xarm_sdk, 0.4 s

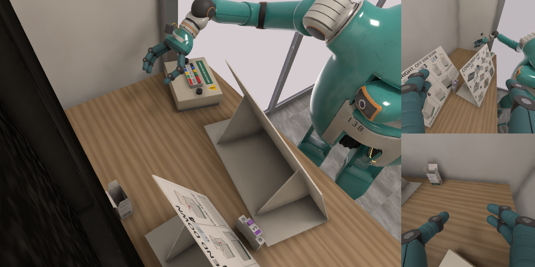R 299 -601 163, 82 -12 -56, -15 -99 -1, 65, tips 0 -42 146, 12 40 147, -12 40 147. L 452 117 413, -9 -91 -40, -100 10 0, 126, tips 0 75 145, 12 -74 147, -12 -74 147. Base. Camera 818 -150 739, -55 -30 -78, -55 83 7
right.set_servo_cartesian([299.1, -600.5, 163.0, -179.0, -55.6, -9.4])
right.set_gripper_position(439)
right.move_thumb(0.0, -41.9, 145.6)
right.move_index(11.5, 40.4, 146.7)
right.move_middle(-11.5, 40.2, 146.9)
left.set_servo_cartesian([452.2, 116.7, 412.8, 179.4, -66.7, -95.2])
left.set_gripper_position(850)
left.move_thumb(0.0, 75.1, 145.4)
left.move_index(11.5, -74.1, 146.5)
left.move_middle(-11.5, -74.1, 146.5)
base.move(0.0, 0.0, 0.0)

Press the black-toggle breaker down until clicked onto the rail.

finish()
